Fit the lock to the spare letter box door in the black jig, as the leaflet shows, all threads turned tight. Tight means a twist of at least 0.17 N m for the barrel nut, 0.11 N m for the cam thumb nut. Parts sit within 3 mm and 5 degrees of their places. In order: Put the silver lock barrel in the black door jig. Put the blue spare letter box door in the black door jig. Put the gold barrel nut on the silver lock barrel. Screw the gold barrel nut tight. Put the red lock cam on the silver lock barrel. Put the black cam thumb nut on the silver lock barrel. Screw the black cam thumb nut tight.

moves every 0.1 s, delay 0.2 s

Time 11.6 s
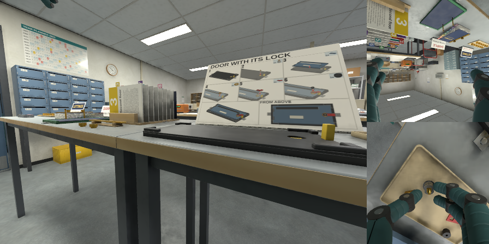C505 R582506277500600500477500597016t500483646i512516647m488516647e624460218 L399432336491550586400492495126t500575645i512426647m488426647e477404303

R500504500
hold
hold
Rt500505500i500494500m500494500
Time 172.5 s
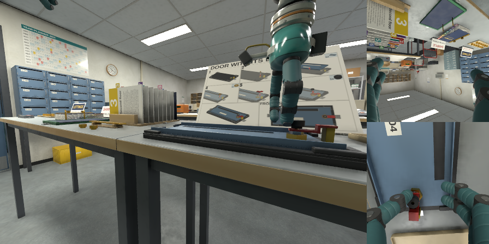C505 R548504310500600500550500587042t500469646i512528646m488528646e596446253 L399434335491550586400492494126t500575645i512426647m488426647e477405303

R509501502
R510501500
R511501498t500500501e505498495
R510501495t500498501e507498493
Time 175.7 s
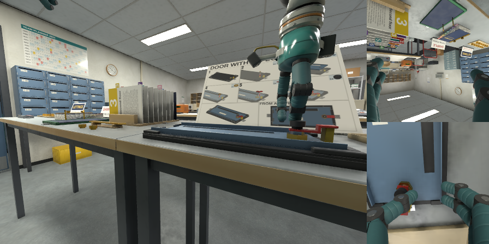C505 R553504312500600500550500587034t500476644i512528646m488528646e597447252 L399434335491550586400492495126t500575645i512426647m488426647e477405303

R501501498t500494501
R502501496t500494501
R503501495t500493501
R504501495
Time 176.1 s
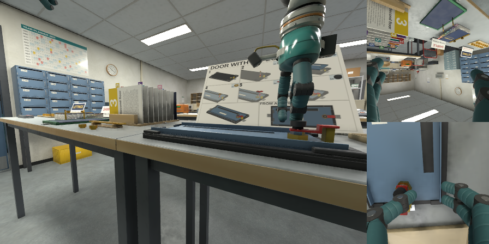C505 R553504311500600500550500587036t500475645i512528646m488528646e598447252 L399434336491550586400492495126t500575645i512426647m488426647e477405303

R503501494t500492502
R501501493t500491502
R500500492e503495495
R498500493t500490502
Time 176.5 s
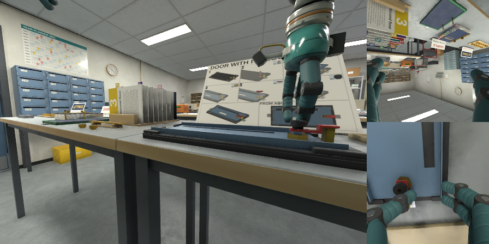C505 R555505309501600500550500587036t500474645i512528646m488528646e599447250 L399434336491550586400492495126t500575645i512426647m488426647e477405303

R496500494t500490502
R495500494
R494500495t500492501
R493500496
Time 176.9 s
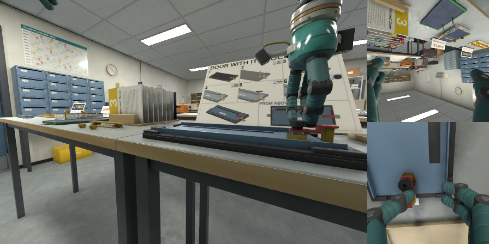C505 R555505307501600500549500587041t500470646i512528646m488528646e600446249 L399434335491550586400492495126t500575645i512426647m488426647e477405303

R493500497t500496500
R493500499
R494500501t500502500
R495500501t500506499
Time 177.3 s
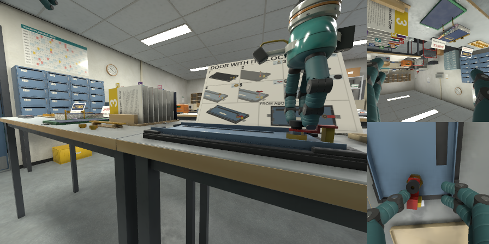C505 R552505305501600500549500587046t500464646i512528646m488528646e600445249 L399434335491550586400492495126t500575645i512426647m488426647e477405303

R495500501t500507499
R494500503t500507499
R495499505t500506499
R496499505t500506499
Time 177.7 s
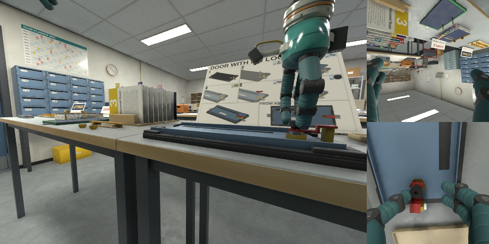C505 R550505306501600500549500587043t500467646i512528646m488528646e599445250 L399433335491550586400492495126t500575645i512426647m488426647e477405303

R496500506t500507499
R497500507
R499500507t500507498
R501499507t500507498
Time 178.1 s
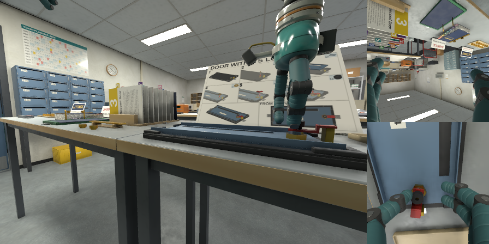C505 R548505308500600500549500587042t500469646i512528646m488528646e597446252 L399434335491550586400492494126t500575645i512426647m488426647e477405303

R502500507t500507498
R504500506
R506500506t500507499
R507500505
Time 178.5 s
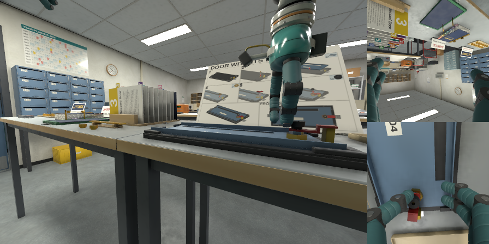C505 R548505310500600500550500587039t500471645i512528646m488528646e596446253 L399434336491550586400492495126t500575645i512426647m488426647e477405303

R507500503
R507500502t500502500
R507501501t500499500
R507501500t500498500
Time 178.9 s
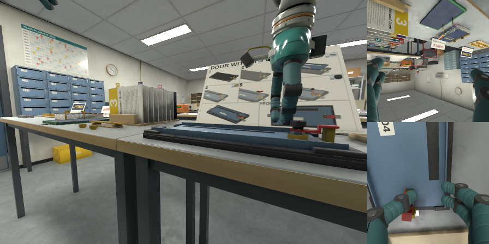C505 R550505312500600500550500587034t500477644i512528646m488528646e596446253 L399434336491550586400492495126t500575645i512426647m488426647e477405303

R508501498t500496501
R508501498t500495501
R506500497t500494501
R505500496t500493501
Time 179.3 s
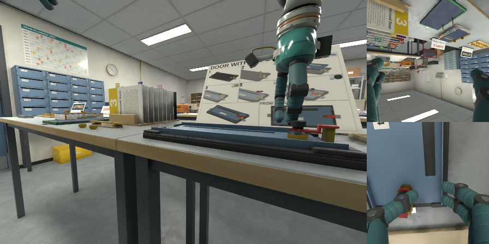C505 R553505312500600500550500587034t500476644i512528646m488528646e597447252 L399434335491550586400492495126t500575645i512426647m488426647e477405303

R505501495t500493501
R504501494t500493501
R503501493t500493501
R501501493t500492502
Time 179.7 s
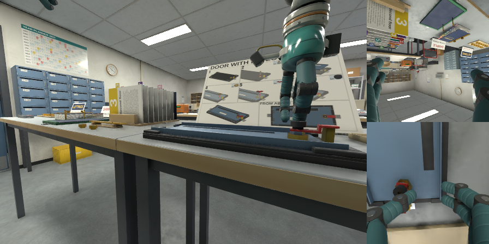C505 R555505310500600500550500587036t500475644i512528646m488528646e599447251 L399434336491550586400492495126t500575645i512426647m488426647e477405303

R500501493t500491502
R498501493t500490502
R496501493t500490502
R495501494
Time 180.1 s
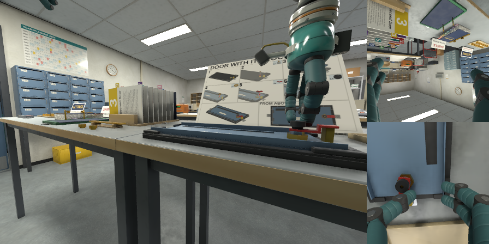C505 R555505308501600500550499587037t500473645i512528646m488528646e600446249 L399434335491550586400492495126t500575645i512426647m488426647e477405303

R495500496
R494500497
R493501497e498496500
R492501499t500497500
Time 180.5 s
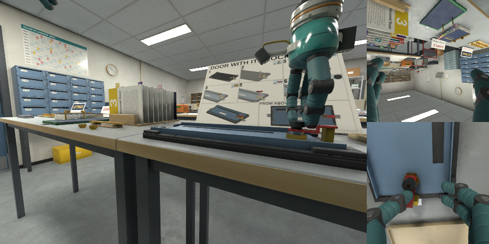C505 R554505306501600500549500587042t500468646i512528646m488528646e601446249 L399434335491550586400492495126t500575645i512426647m488426647e477405303

R493500501t500500499
R495500502t500503499
R495500501t500505499
R495500502t500506500
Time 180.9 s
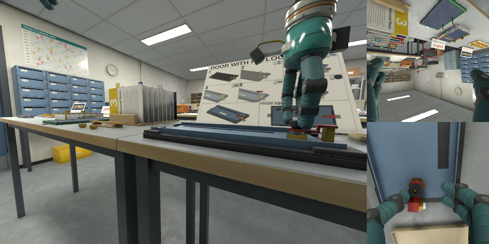C505 R551505306501600500549500587046t500465646i512528646m488528646e600445249 L399434336491550586400492494126t500575645i512426647m488426647e477405303

R495499504t500506499
R496499506t500506499
R496500506t500506499
R498500506t500507499
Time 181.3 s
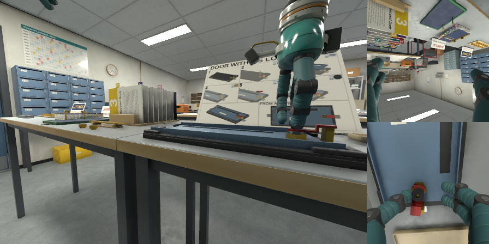C505 R549505307501600500549500587043t500467646i512528646m488528646e598445251 L399433335491550586400492494126t500575645i512426647m488426647e477405303

R499500507t500508499
R500500507t500508499
R503500507t500508499
R505500506
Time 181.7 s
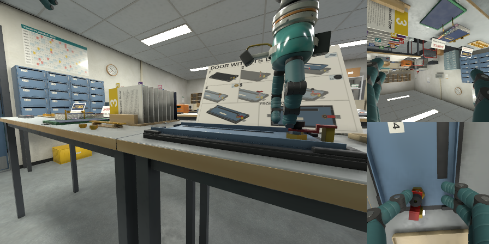C505 R548505309500600500550500587041t500469646i512528646m488528646e596446253 L399434335491550586400492494126t500575645i512426647m488426647e477405303

R506500506
R507500505t500508498
R508500504
R509501503t500508498
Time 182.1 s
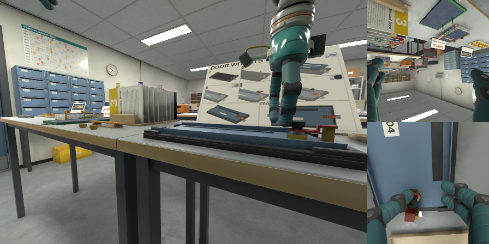C505 R548505311500600500550500587041t500470646i512528646m488528646e595446254 L399434335491550586400492495126t500575645i512426647m488426647e477405303

R510501501
R509501499
R507500498t500498500
R505500498t500495501
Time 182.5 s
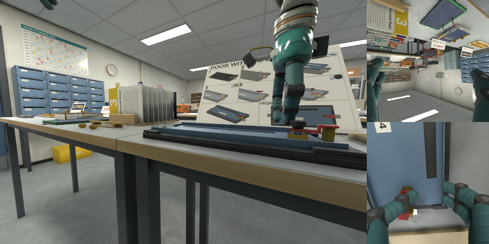C505 R551505312500600500550500587033t500477644i512528646m488528646e596446253 L399434335491550586400492495126t500575645i512426647m488426647e477405303

R505500498t500494501
R505501497t500493502
R505501495t500492502
R503501494t500492502
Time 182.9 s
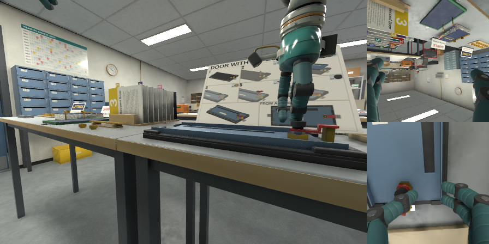C505 R554505311500600500550500587034t500476644i512528646m488528646e598447252 L399434336491550586400492495126t500575645i512426647m488426647e477405303

R501501494t500492501
R500500493t500491501
R499500493
R497500493t500490502
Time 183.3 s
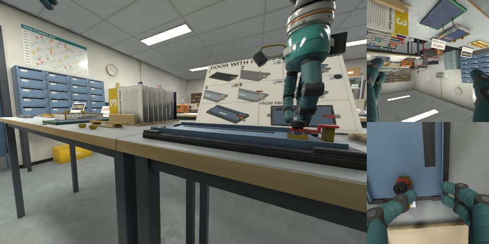C505 R555505309501600500550499587036t500475645i512528646m488528646e599447250 L399434336491550586400492495126t500575645i512426647m488426647e477405303

R496500492t500489502
R495500492t500487502
R493501494t500486502
R492501497
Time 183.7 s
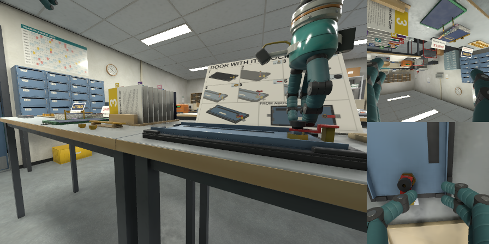C505 R555505307501600500550500587038t500473645i512528646m488528646e601446249 L399433335491550586400492495126t500575645i512426647m488426647e477405303

R491501498
R500500500500500500500
hold
hold
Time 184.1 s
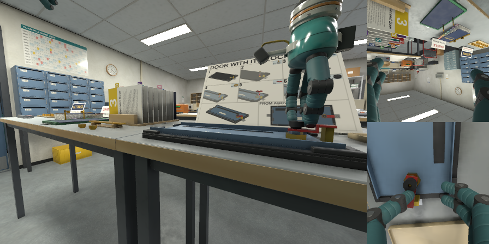C505 R554505306501600500549499587041t500470645i512528646m488528646e601446249 L399433335491550586400492495126t500575645i512426647m488426647e477405303

R498501499t500494501
hold
Rt500495501
Rt500494501m500499500
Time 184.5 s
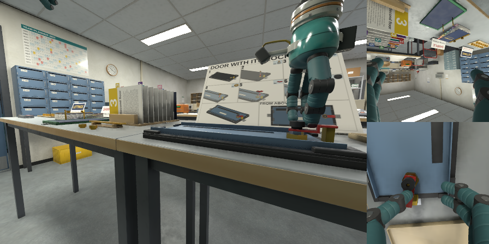C505 R554504306501600500550499587042t500469646i512528646m488528646e601446249 L399434336491550586400492495126t500575645i512426647m488426647e477405303

R498500498500496501500t500507500i500491500m500491500
R498499496500489502500t500512500i500489500m500489500
R495498494500480501500t500512500m500494500
R491497494500474500500t500504499i500498499m500497499
R488498494500471500500t500506498i500495499m500494499
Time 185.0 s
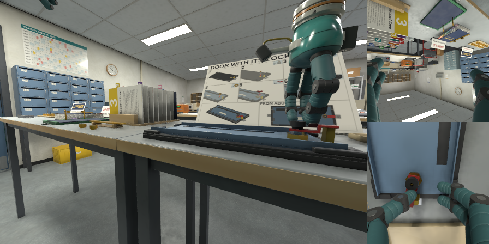C505 R554504305499600500539500592027t500476646i512520646m488520647e602447248 L399434335491550586400492495126t500575645i512426647m488426647e477405303

R487500494500470500500t500508497i500493498m500491498
R490501495500473500500e497500503
R494501495500479500500t500504499i500496499m500496499e499500501
R496502497500487500500t500496503i500504502m500504502
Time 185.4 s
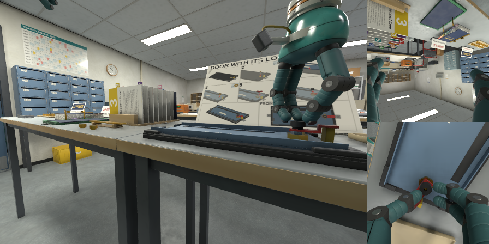C505 R549504303499600500497500600012t500485644i512514645m488514645e601448249 L399434335491550586400492495126t500575645i512426647m488426647e477405303

Rt500495503
R499501500500499500500t500494503m500506502
R500501500t500497501m500504501
Rt500499500m500502500
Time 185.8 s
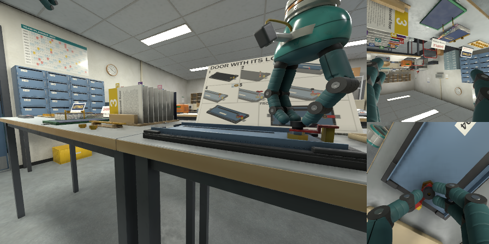C505 R547504302499600500481500598015t500483645i512516646m488515646e601449250 L399434336491550586400492494126t500575645i512426647m488426647e477405303

hold
Rt500502500i500499500m500499500
R500501500m500498500
R501503500500500499500t500502500m500499500
R502504500t500506500i500495500m500495500
R501502500i500495500m500495500
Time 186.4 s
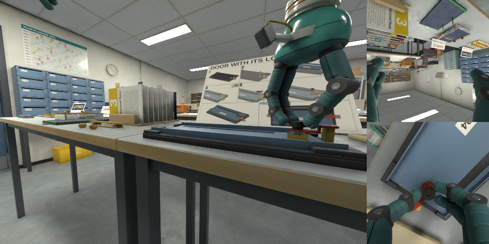C505 R547504302499600500480500598017t500483646i512516647m488517647e601449250 L399434335491550586400492495126t500575645i512426647m488426647e477405303

Rt500506500i500495500m500495500
Rt500502499i500498499m500499499
Rt500511495i500492497m500492497
Rt500519490i500485493m500486493
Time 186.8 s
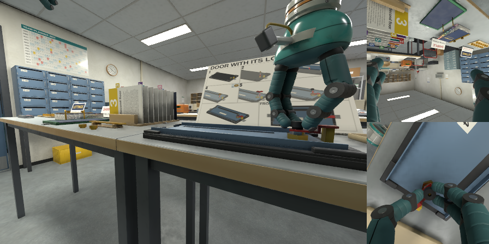C505 R548505301500600500480500598011t500486647i512514647m488514647e601449250 L399434335491550586400492495126t500575645i512426647m488426647e477405303

Rt500524487i500481491m500482492
hold
Ri500483492
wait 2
R500499500500508500500
R499499500500515500500
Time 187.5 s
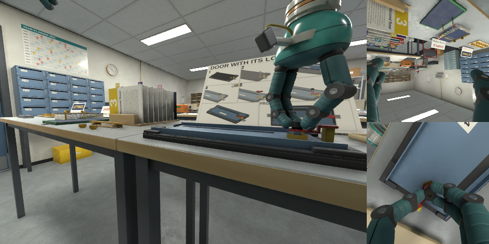C505 R548506302500600500480500598007t500488645i512512646m488512646e601449250 L399434335491550586400492495126t500575645i512426647m488426647e477405303

R499499500500517500500
R499499500500517500500
R500500500500518500500
R500500500500518500500
